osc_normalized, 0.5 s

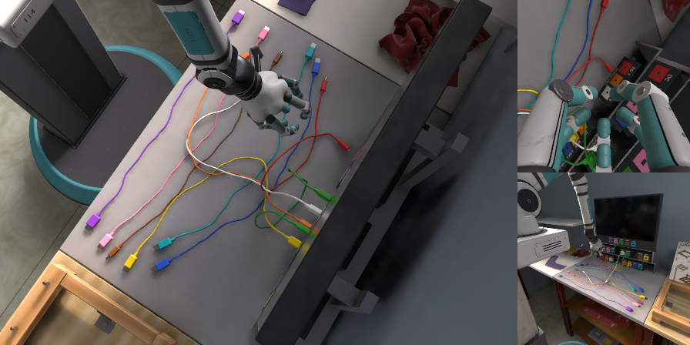R 615 117 168, 55 22 -80, 82 -31 48, 36, tips 0 -26 146, 25 -8 147, 15 21 146, -15 21 147, -25 -8 147. Base. Camera 748 -245 1274, -11 19 -98, 85 53 1

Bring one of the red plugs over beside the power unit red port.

[0.215, 0.225, -0.112, 0.005, -0.028, -0.499, 0.53, 0.000, 0.000, 0.000, 0.000, 0.000, 0.000, 0.000, 0.000, 0.000, 0.000, 0.000, 0.000, 0.000, 0.000, 0.000, 0.000, 0.000, 0.000]
